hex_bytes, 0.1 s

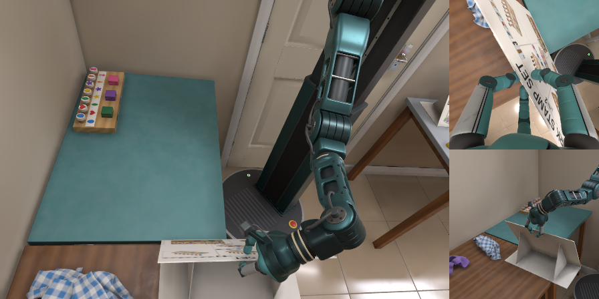R 168 666 224, -31 94 17, 78 15 60, 23, tips 0 -16 153, 20 12 152, -18 11 153. Base. Camera 919, 13 77 63, 99 -16 0

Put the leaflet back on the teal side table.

800800800800800800E828008188007F27F88008107F7800800800800
